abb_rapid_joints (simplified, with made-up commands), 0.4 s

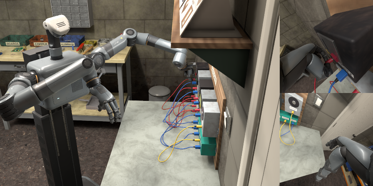R joints 80 59 -49 113 -113 95 -114, 499 -51 342, 0 0 -100, 100 0 0, 96, tips 17 -13 122, 29 106 123, 6 107 125, -18 107 121. L joints 21 110 -48 72 -106 64 -75, 397 762 193, 18 14 -97, 37 -93 -6, 1, tips 25 -34 107, 25 -56 109, 6 -45 63, -14 -42 56. Torso joints 704. Base. Camera 1383 -765 1002, -62 64 -45, 73 68 -3
T_ROB_R: MoveAbsJ [79.9,58.8,-48.6,112.7,-112.6,95.0,-114.3], v10, fine, tool0;
T_ROB_R: g_MoveTo 96.0;
T_ROB_R: Set_thumb [16.8,-12.7,121.9];
T_ROB_R: Set_index [29.1,106.0,123.5];
T_ROB_R: Set_middle [5.6,107.0,124.6];
T_ROB_R: Set_ring [-18.0,106.8,121.1];
T_ROB_L: MoveAbsJ [21.4,110.0,-47.5,71.8,-106.4,63.9,-75.3], v10, fine, tool0;
T_ROB_L: g_MoveTo 0.6;
T_ROB_L: Set_thumb [24.6,-33.6,106.9];
T_ROB_L: Set_index [24.8,-56.3,109.4];
T_ROB_L: Set_middle [5.6,-45.1,63.4];
T_ROB_L: Set_ring [-13.5,-42.4,56.5];
Set_torso [704.5];
Set_base [0.0,0.0,0.0];

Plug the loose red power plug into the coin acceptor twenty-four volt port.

T_ROB_R: MoveAbsJ [79.9,58.7,-48.6,112.7,-112.6,95.0,-114.3], v10, fine, tool0;
T_ROB_L: MoveAbsJ [20.8,111.2,-47.9,73.2,-105.4,64.4,-71.9], v20, fine, tool0;
T_ROB_L: g_MoveTo 4.1;
T_ROB_L: Set_thumb [24.3,-30.5,107.1];
T_ROB_L: Set_index [24.9,-58.3,109.5];
T_ROB_L: Set_ring [-13.4,-42.1,56.9];
Set_base [0.3,0.0,-0.2];
